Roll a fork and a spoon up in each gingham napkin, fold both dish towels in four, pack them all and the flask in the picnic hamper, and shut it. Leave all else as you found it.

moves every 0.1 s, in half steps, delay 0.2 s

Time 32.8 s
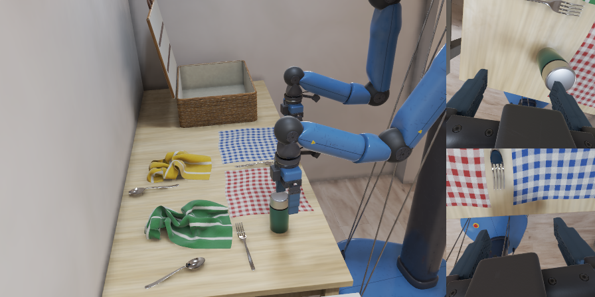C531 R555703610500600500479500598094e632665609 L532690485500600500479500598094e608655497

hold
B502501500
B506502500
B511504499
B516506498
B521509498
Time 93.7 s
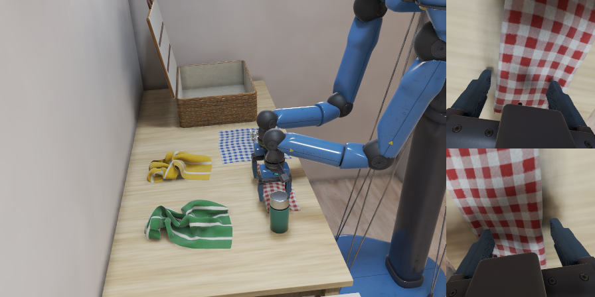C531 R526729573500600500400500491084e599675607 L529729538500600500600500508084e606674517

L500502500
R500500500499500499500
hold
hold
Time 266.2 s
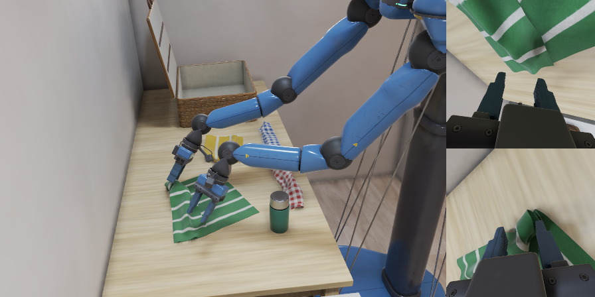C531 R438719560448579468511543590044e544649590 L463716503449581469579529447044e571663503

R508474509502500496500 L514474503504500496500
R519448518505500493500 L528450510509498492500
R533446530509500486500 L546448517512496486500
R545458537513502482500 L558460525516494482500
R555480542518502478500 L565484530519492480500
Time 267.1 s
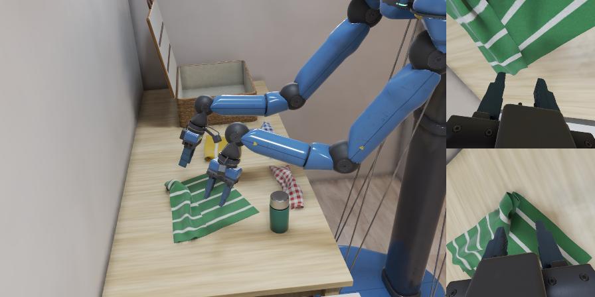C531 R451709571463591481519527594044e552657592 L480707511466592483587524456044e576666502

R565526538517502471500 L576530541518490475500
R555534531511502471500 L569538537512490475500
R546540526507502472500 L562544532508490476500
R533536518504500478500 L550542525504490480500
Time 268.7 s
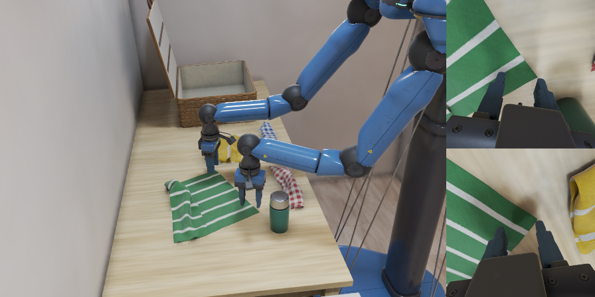C531 R475725584500600500526500597044e554658593 L508725525500600500596500473044e585670502

R500520497 L500520500
hold
R500500500
R500500500501500499500 L500500500
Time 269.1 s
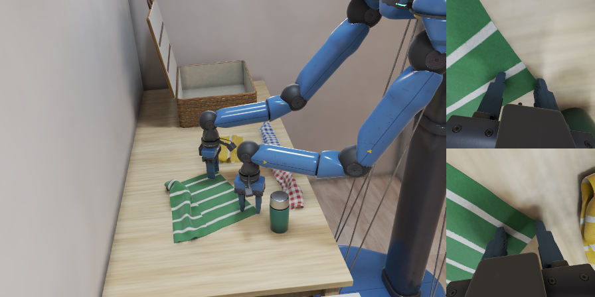C531 R475731583500600500526500597044e553658593 L508731526500600500596500473044e584670503

hold
hold
hold
hold
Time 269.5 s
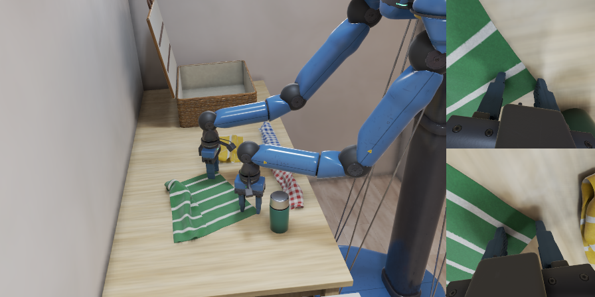C531 R475731583500600500526500597044e552657592 L508731526500600500596500473044e584670503

R501502499 L501502499
R501504499 L501506499
R500506500 L500508500
R500508500 L500510500
hold
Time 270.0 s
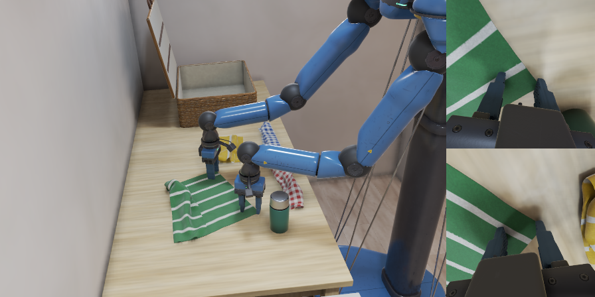C531 R475731583500600500526500597044e552657592 L508731526500600500596500473044e584670503

hold
R500508500500500500497 L500510500500500500497
R501508499 L500508500
hold
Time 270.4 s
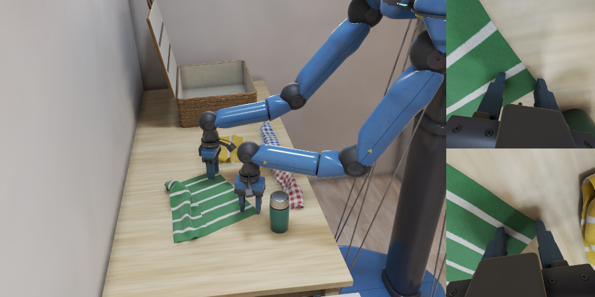C531 R475731583500600500526500597044e552657592 L508731526500600500596500473044e584670503

R501508499499500499497
L500506500500500500497
R501508501500500500497
L500508500500500500497
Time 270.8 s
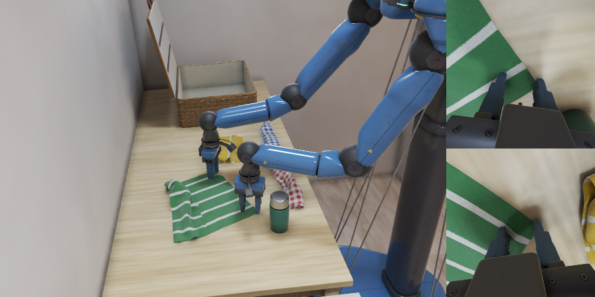C531 R475731583500600500526500596038e552657592 L508731526500600500596500473039e584670503

R501508499499500499497
L500508500500500500497
R501506501501500499497
L500506500501500499497
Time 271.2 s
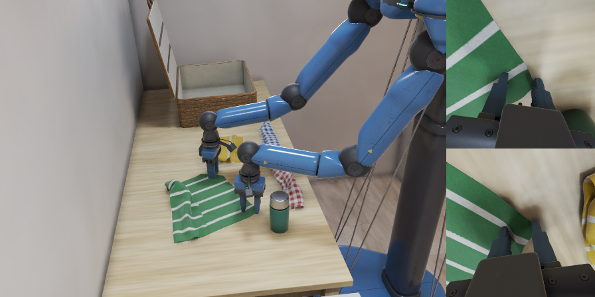C531 R475731583500600500526500596033e553657592 L508731526500600500596500473034e584670503

R500508500500500500497
L500508500500500500497
R501508501499500499497
L501508499500500500497
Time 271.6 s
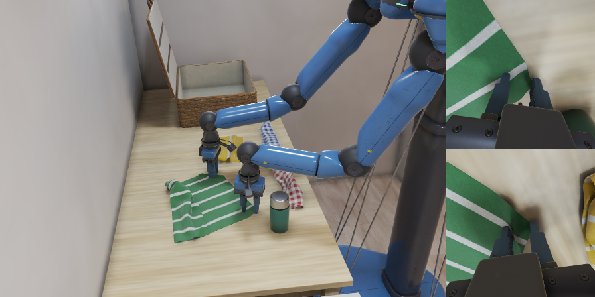C531 R475731583500600500526500597028e553657592 L508731526500600501596500473029e584670503

R500506503500500500497
L500508500499500499497
R500508500501502499497
L500508500500500500497
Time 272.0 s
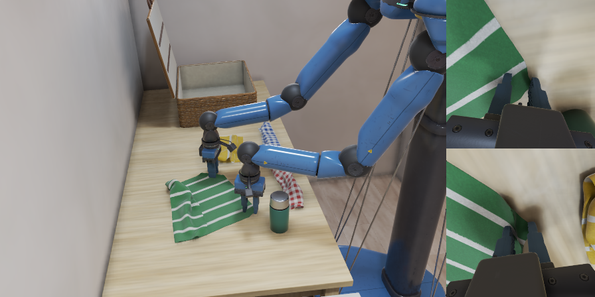C531 R475731583500600500526500597023e553657592 L508731526500600500596500473025e584670503

R499508501500500500497
L501510499500500500497
R500508503500500500497
L501508499499500499497
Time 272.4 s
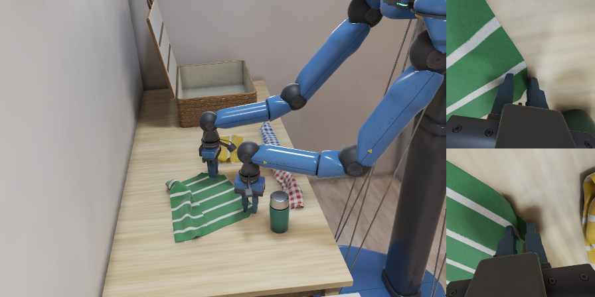C531 R475731583500600500526500596018e552657592 L508731526499600500596501473020e584670503

R500508503500500500497
L500508500501500499497
R500508503501500499497
L501508499499500499497
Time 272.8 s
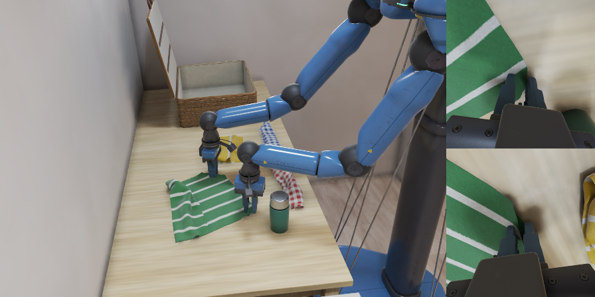C531 R475731583499600500526500596014e553657592 L508731526500600500596500473016e584670503

R500508503500500500497
R500506503 L501508499500500500497
R500508503500500500497
L501508499499500499497
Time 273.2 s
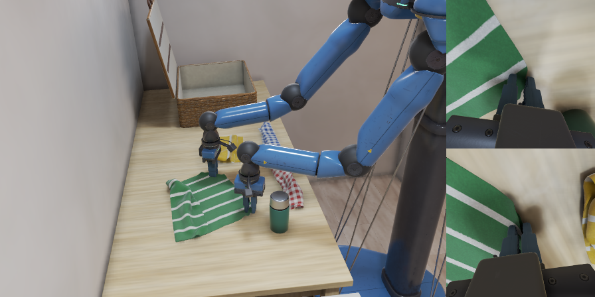C531 R475731583500600500526500596009e553657592 L508731526500600500596500473011e584670503

hold
R500506503 L501508499499500499497
hold
R500508503 L503508497500500497497
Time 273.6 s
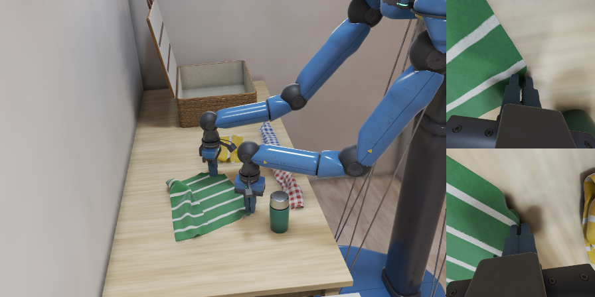C531 R475731583500600500526500597004e553657592 L507731526499600500596501473001e584670503

hold
L501508499
hold
R501508501 L500508500
hold
R501508499 L500508500500500500500
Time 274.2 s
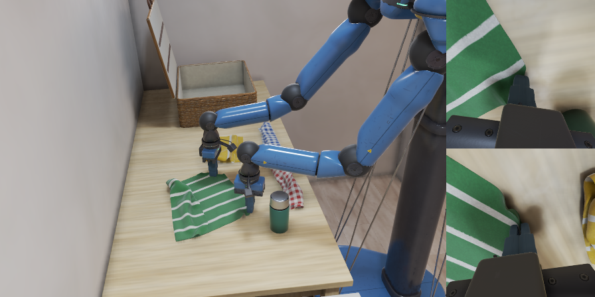C531 R475731583499600500526500596004e553657592 L507731526500600500596500473000e584670503

L499508501
R501508499500500497497
L500506503
R501508499
R503508497500500500507 L499508501
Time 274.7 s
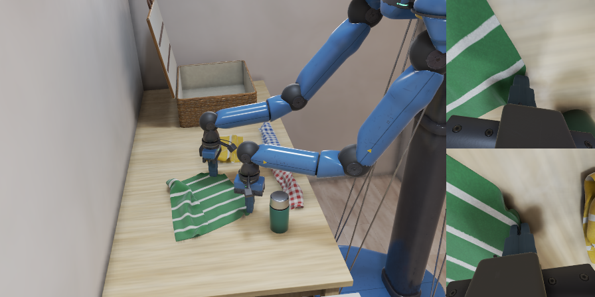C531 R475731582500600500526500596003e553657592 L507731526500600500596500473000e584670503

L499508501
R504508499500500500507 L500508503
L498508504
R501510499
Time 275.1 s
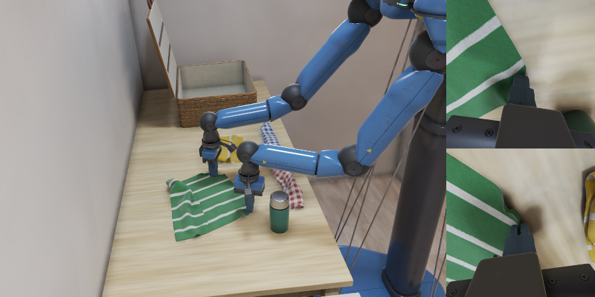C531 R475731582500600500526500596003e553657592 L507731526500600500596500473000e583670503

R503510497
L497508503
hold
R503510497 L498508504
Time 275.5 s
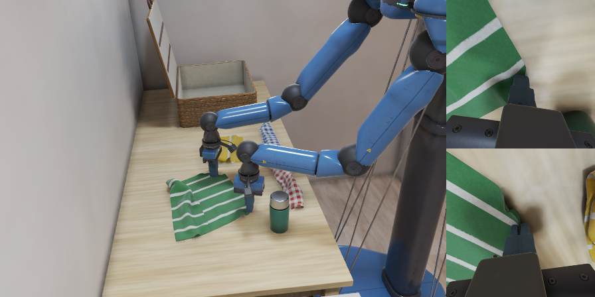C531 R475731582499600500526500597003e553658592 L507731527500600500596500473000e583669503

hold
hold
R503510497 L498508504
hold
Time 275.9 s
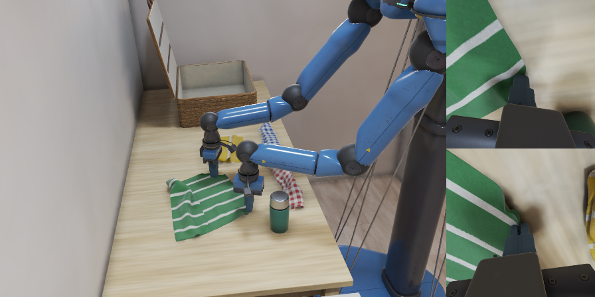C531 R476731581499600500526500597003e553658592 L507731527500600500596500473000e583669503

hold
R504510499 L497508503
hold
R503510497 L498506504
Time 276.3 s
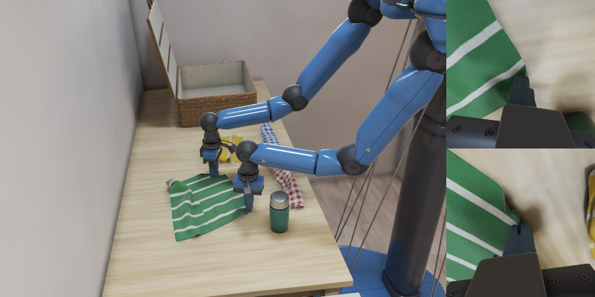C531 R476731581499600500526500597003e554658592 L507731528500600500596500473000e583669504

hold
L499508501
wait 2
L500494500
L500488500500498500500
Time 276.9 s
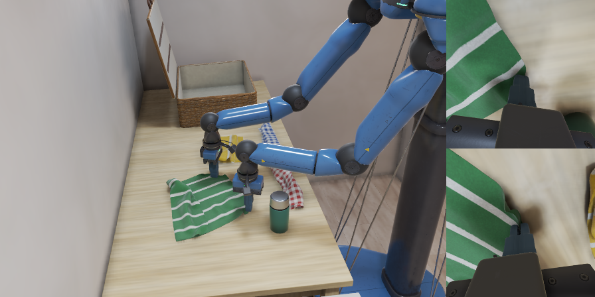C531 R476731581499600500526500597003e554658591 L506731528500600500596500473000e582669504

hold
hold
hold
hold
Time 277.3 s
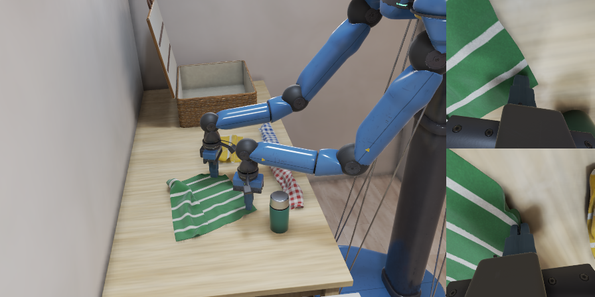C531 R476731581500600500526500596003e554658591 L507730528500600500597500474000e583669504

hold
R500500500
hold
R499502501
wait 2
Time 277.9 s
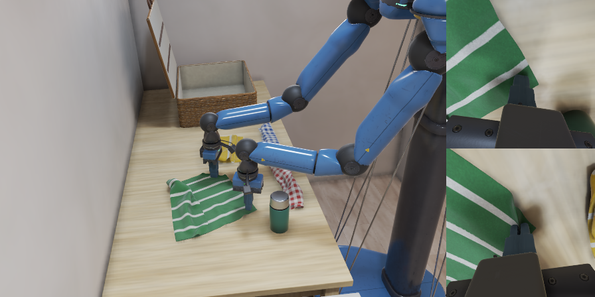C531 R476731581500600500526500597003e554658591 L506730528500600500597500474000e583669504

L500488500500500500540
L499476499500500500540
L499472499500500500540
L501476499500500500540
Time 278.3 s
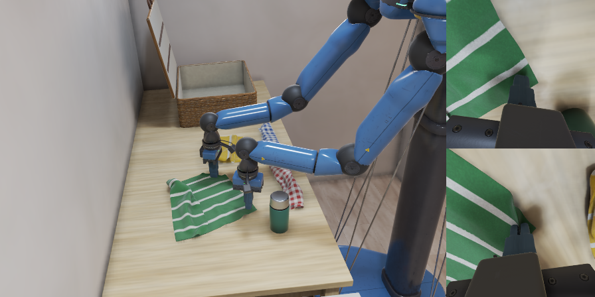C531 R476731581500600500526500596003e554658591 L506728528500600500597500474000e583669504

L501486499499500499536
hold
hold
hold
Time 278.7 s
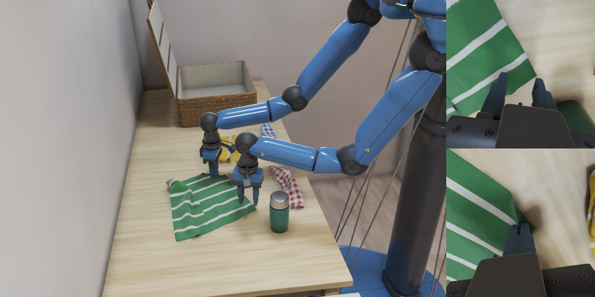C531 R476731581500600500526500596003e554658591 L506724528500600500597500474045e583669504

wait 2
L499500501500496500500
L497500503500490500500
L497500503500486500500
L497500503500482500500
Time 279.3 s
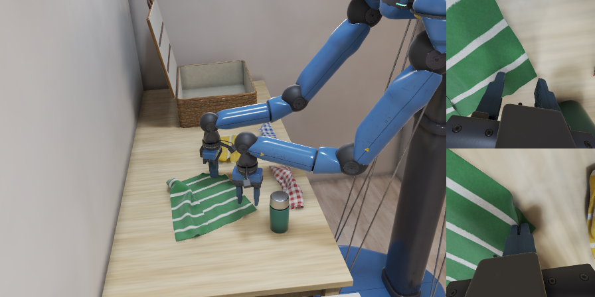C531 R476731581500600500526500596003e554658591 L506724528500600500597500476046e582669504

L497500503501480501500
L497502503501480501500
L497504500500480500500
L497502500500482500500
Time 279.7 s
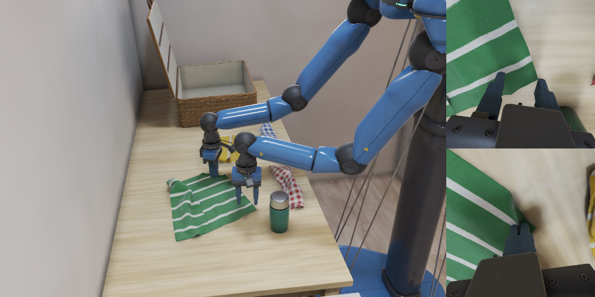C531 R476731581500600500526500596003e554658591 L505724528500600500599500490046e582669504

L499504501500482500500
L499504501500480500500
L499504501500480500500
L497506500500480500500
